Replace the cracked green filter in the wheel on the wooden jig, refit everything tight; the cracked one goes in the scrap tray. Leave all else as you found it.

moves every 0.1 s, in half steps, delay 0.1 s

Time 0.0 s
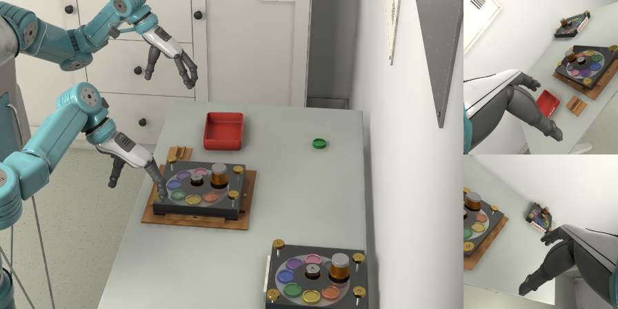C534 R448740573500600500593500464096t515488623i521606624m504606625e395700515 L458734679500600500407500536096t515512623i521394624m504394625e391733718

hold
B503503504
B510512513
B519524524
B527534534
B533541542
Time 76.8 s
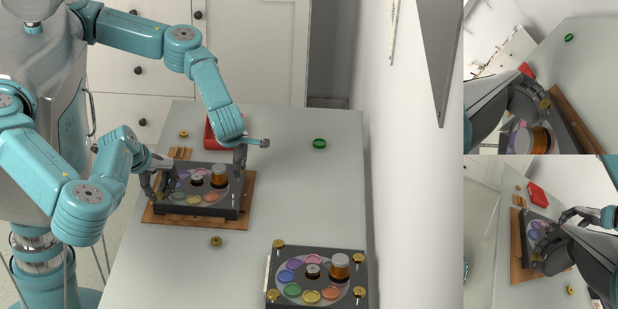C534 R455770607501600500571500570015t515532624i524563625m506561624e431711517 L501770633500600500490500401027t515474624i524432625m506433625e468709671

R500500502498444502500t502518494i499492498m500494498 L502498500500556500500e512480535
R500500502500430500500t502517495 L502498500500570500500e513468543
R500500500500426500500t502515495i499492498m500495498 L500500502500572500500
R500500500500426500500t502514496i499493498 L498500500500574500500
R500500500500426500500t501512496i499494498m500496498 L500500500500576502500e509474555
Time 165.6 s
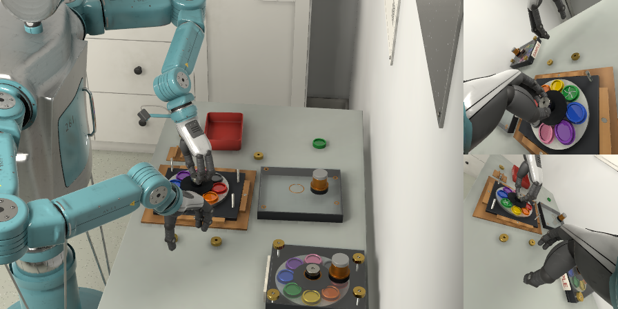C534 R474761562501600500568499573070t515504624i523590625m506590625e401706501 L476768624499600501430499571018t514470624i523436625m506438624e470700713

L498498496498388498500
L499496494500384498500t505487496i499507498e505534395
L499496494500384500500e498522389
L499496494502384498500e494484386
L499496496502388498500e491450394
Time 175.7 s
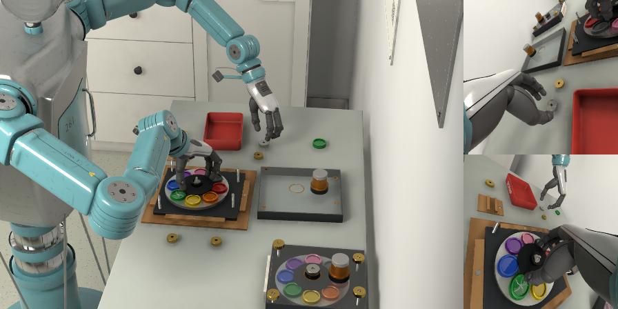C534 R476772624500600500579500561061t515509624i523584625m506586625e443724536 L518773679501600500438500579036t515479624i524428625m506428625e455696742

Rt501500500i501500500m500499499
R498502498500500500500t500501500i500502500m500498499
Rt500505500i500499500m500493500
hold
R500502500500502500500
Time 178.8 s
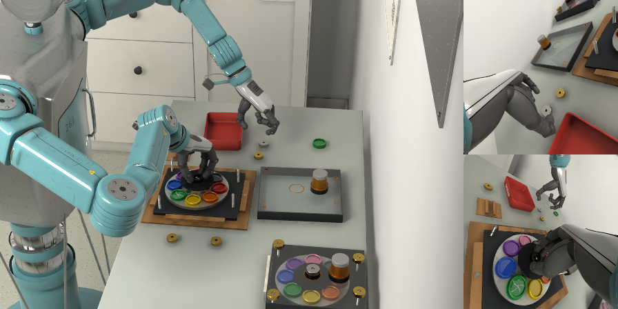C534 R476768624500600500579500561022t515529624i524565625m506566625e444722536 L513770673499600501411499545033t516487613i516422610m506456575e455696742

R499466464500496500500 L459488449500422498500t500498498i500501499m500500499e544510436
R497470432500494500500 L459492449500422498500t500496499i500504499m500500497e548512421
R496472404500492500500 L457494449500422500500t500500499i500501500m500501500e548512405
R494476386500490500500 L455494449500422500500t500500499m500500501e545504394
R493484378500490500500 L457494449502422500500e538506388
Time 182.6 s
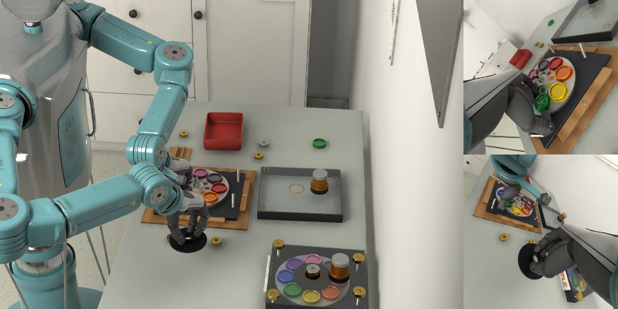C534 R474761561500600500567500574022t515529624i524565625m506566625e401706501 L465779616500600500459500409026t516482607i516425607m506456574e463715661

Lt501496500i501505501
Rt502505499i499496499m500498499 L500502498500500500500t500502500i500504501
Li499500500
Lt500499499i500501499m500500498
L498502500t500495499i500503499m500500497
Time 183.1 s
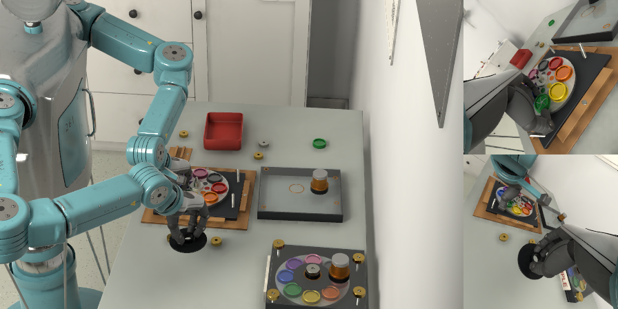C534 R474761561500600500567500574022t516529624i524565625m506566624e401706501 L465779616500600500460500409022t516480607i517430607m506456574e463715661

Rt500504500i500497499m500499500 Lm500500497
Rt500503500 Li500504500m500500497
Lt500496499m500500497
Ri499498500 Li501504499m500500497
Rt500505499 Lm500500497
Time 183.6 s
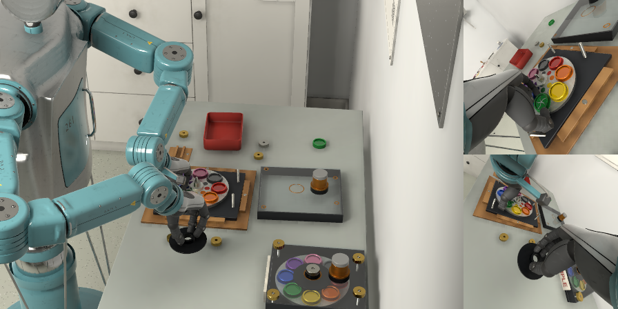C534 R474761561500600500567500574022t516528624i524565625m506566625e401706501 L465779616500600500460500409019t516478606i517431607m506456570e463715661

Lm500500497
Ri500496499 L500500500
L500496500m500500497
L502490500
L500482500500502500500e504482501
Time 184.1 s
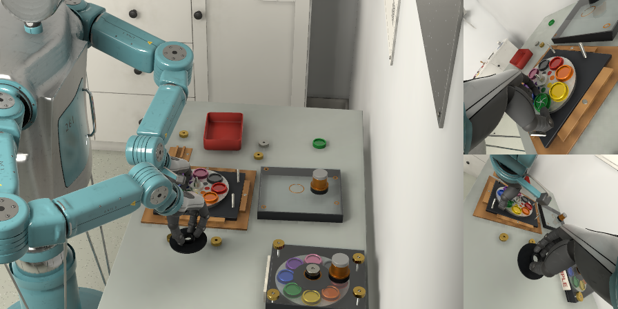C534 R474761561500600500567500574022t515529624i524565625m506566625e401706501 L465779616500600500460500409019t517477606i517430607m506456565e463715661

L500472500i500505499m500499498e506472501
L500464500e508462501
L506464513e512464513
L514468534e521470536
L524474565e528476565
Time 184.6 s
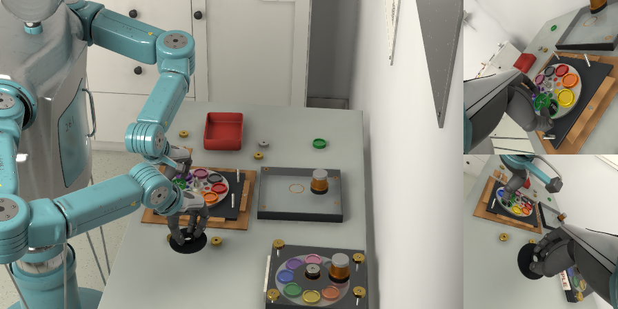C534 R474761561500600500567500574022t515529624i524565625m506566625e401706501 L466772617500600500459500409019t517477606i517430608m506455563e465708662

L536480594500502500500e534464590
L544486611e531432603
L545492619e520414598
L546494621500502502500e509428604
L546498621e500456613
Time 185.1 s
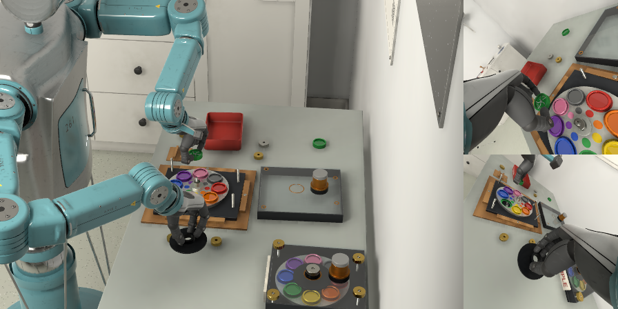C534 R474762561500600500567500574022t515529624i524565625m506566625e401706501 L476767644500600500458500409019t517477606i517430608m506455562e472695684

L546502621
L546506621502502500500
L545512619
L545516617502502500500
L539520604
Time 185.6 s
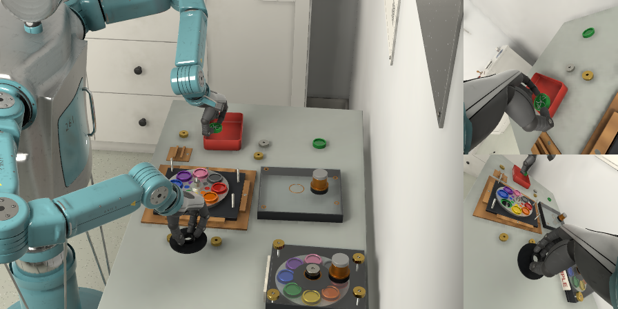C534 R474761561500600500567500574022t515529624i524565625m506566625e401705501 L487768676499600500456499410019t517477606i517430608m506455562e469688714

L530524581500502500500
L519520552
L509510523
hold
hold
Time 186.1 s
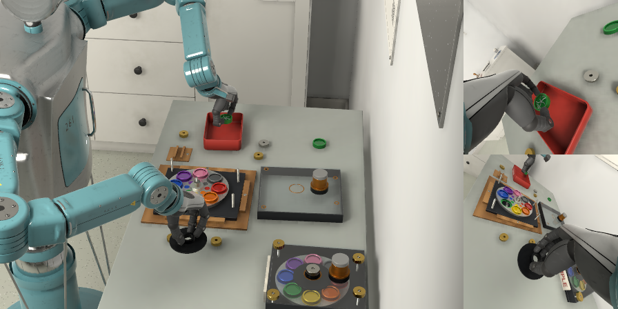C534 R474761561500600500567500574022t515529624i524565625m506566625e401705501 L493773691499600499455499411019t517477606i517430608m506455562e463690729

hold
hold
L496510497
L491520493
L493532495
L498538498
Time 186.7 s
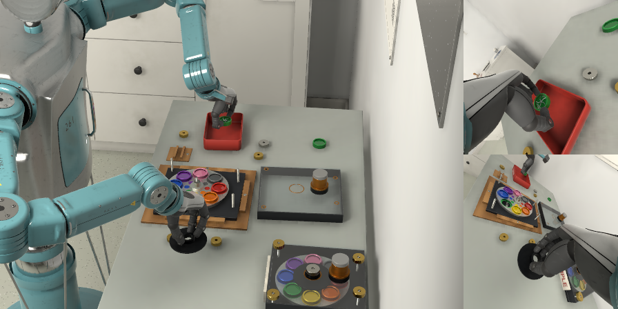C534 R474761561500600500567500574022t515529624i524565625m506566625e401705501 L492775690499600500455499411019t517477606i517430608m506455562e463692728

L500536500e503534496
L500530500e500534502
L500520500e500524500
L500512500t500498500i501504499
Lt500499500i500501500
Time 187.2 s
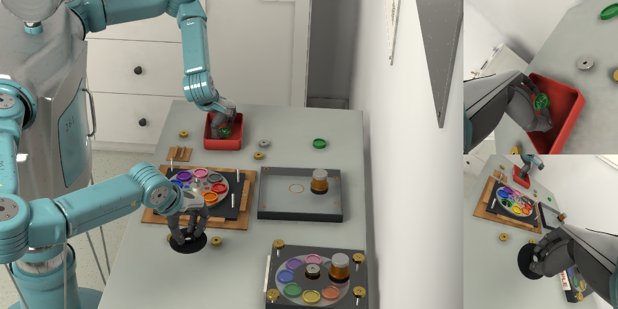C534 R474761561500600500567500574022t515529624i524565625m506566625e401706501 L492783690499600500455499411019t517477606i517430608m506455562e464699727

L500502500500498500500t500501500i500499500
Lt500501500i500499500
L500500500500502500500t500502500i500498500
L500492500t500503500i500498500
L500482500t499504500i499497500
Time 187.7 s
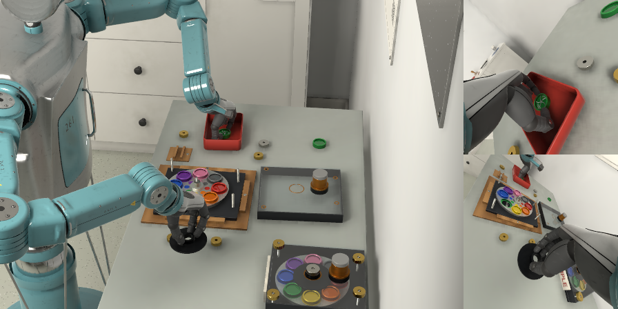C534 R474761561500600500567500574022t515529624i524565625m506566625e401706501 L492784690499600500455499411022t517478607i517428608m506455562e464699727

L500466500t499502500m500501503
L500452500t500501500m500501506
L500446500
L500448500m500500506
L500466500m500500506
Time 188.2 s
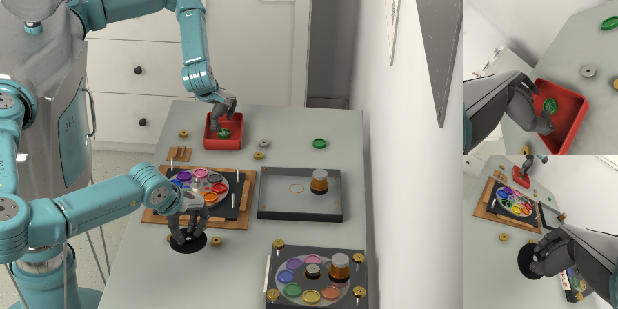C534 R474761561500600500567500574022t515529624i524565625m506566625e401706501 L492774690499600500454499411026t516481607i516425608m506456568e463695730

Lm500500505
hold
hold
Lt500500501i500499502m500500501
Lt501504508i500492510m499499512
Lt503514515i501481516m498486535
